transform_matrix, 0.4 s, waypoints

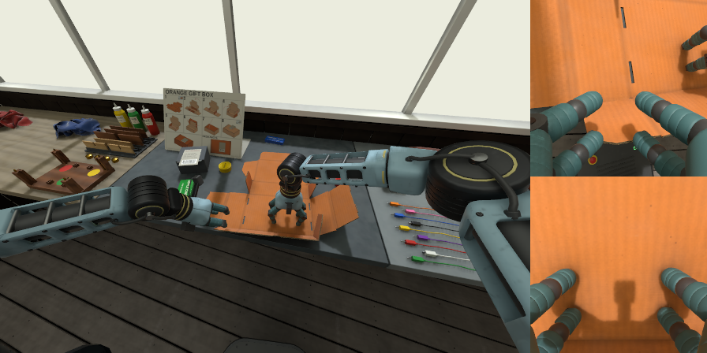R 489 -28 17, 0 0 -100, 0 -100 0, 66, tips 19 -41 131, 19 41 131, -19 41 131, -19 -40 131. L 418 177 87, 40 -36 -85, -15 -93 32, 25, tips 19 21 131, 19 -21 131, -19 -21 131, -19 20 131. Base. Head 6 43. Camera 131 10 537, 73 7 -68, 10 -99 0
right matrix: 1.000 -0.003 0.001 0.489 -0.003 -1.000 0.000 -0.028 0.001 0.000 -1.000 0.017; gripper: 0.066; thumb: 0.019 -0.041 0.131; index: 0.019 0.041 0.131; middle: -0.019 0.041 0.131; ring: -0.019 -0.040 0.131
left matrix: 0.905 -0.154 0.396 0.418 -0.002 -0.934 -0.359 0.177 0.425 0.324 -0.845 0.087; gripper: 0.025; thumb: 0.019 0.021 0.131; index: 0.019 -0.021 0.131; middle: -0.019 -0.021 0.131; ring: -0.019 0.020 0.131
base: 0.000 0.000 0.000
head: 0.100 0.749

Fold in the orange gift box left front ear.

right matrix: 1.000 -0.003 -0.010 0.488 -0.003 -1.000 0.001 -0.029 -0.010 -0.001 -1.000 0.005; gripper: 0.069; thumb: 0.019 -0.043 0.131; index: 0.019 0.042 0.132; middle: -0.019 0.042 0.132; ring: -0.019 -0.044 0.131
left matrix: 0.879 -0.194 0.436 0.399 -0.009 -0.920 -0.391 0.192 0.477 0.340 -0.811 0.041; thumb: 0.019 0.020 0.131; middle: -0.019 -0.020 0.131; ring: -0.019 0.021 0.131
base: 0.000 0.000 0.001
head: 0.086 0.752
